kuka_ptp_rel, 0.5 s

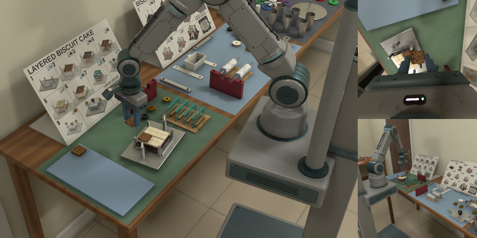R joints -8 35 15 108 -13 39 -40, 521 168 925, 0 1 -100, 95 -32 0, 39. Torso joints 555. Base. Camera -145 1244 1982, 32 -70 -64, -91 -42 1

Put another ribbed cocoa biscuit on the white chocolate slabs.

PTP_REL {A1 6.31, A2 -1.08, A3 1.84, A4 10.40, A5 -5.42, A6 -8.82, A7 -13.71}
GRIP(34.1)
